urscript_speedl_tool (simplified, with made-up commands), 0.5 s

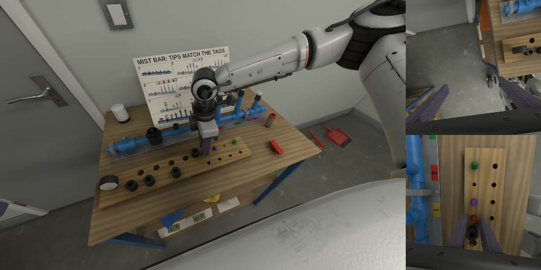R 5 421 301, 0 100 0, 24 0 -97, 30. L -444 275 38, 0 100 0, 95 0 31, 128. Base. Head -18 49. Camera 464, 0 75 66, 100 0 0

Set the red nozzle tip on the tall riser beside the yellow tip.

right: speedl(in_tool([0.000, 0.000, 0.016, 0.00, 0.00, 0.00]), a=5)
right: rq_move(255)
left: speedl(in_tool([0.000, 0.000, 0.000, 0.00, 0.00, 0.00]), a=5)
left: rq_move(0)
set_base([0.000, 0.000, 0.000])
set_head([0.00, 0.00])
